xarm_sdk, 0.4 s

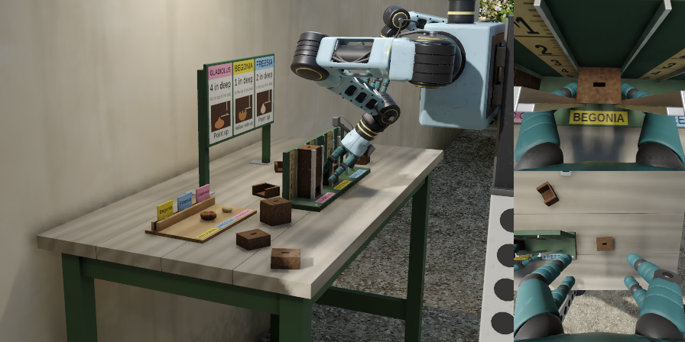R 351 -370 239, 26 0 -97, 0 -100 0, 74, tips 19 -45 131, 19 45 131, -19 45 131, -19 -45 131. L 367 -51 51, 59 1 -81, 1 -100 0, 51, tips 18 33 131, 19 -34 131, -19 -92 115, -19 92 115. Base. Camera -214 1718 498, 41 -88 -24, -91 -42 0
right.set_servo_cartesian([350.7, -369.5, 238.8, 179.9, -15.2, 0.1])
right.set_gripper_position(566)
right.move_thumb(18.7, -45.3, 131.0)
right.move_index(18.6, 45.3, 131.2)
right.move_middle(-18.6, 45.5, 130.6)
right.move_ring(-18.6, -45.4, 131.3)
left.set_servo_cartesian([367.2, -51.3, 50.5, 179.8, -36.0, 0.9])
left.set_gripper_position(388)
left.move_thumb(18.4, 33.2, 130.8)
left.move_index(18.6, -34.0, 130.8)
left.move_middle(-18.6, -92.3, 114.9)
left.move_ring(-18.6, 92.0, 115.3)
base.move(0.0, 0.0, 0.0)

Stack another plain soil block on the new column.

right.set_servo_cartesian([351.0, -369.5, 238.9, 179.8, -15.2, 0.1])
right.move_thumb(18.7, -45.5, 131.0)
right.move_index(18.6, 45.3, 131.1)
right.move_middle(-18.6, 45.6, 130.6)
right.move_ring(-18.6, -45.3, 131.4)
left.set_servo_cartesian([367.1, -50.6, 49.2, 179.9, -35.7, 0.8])
left.set_gripper_position(653)
left.move_thumb(18.3, 50.1, 130.1)
left.move_index(18.6, -47.9, 130.1)
left.move_middle(-18.6, -91.7, 114.5)
left.move_ring(-18.6, 91.3, 115.7)
base.move(0.0, -0.1, 0.0)
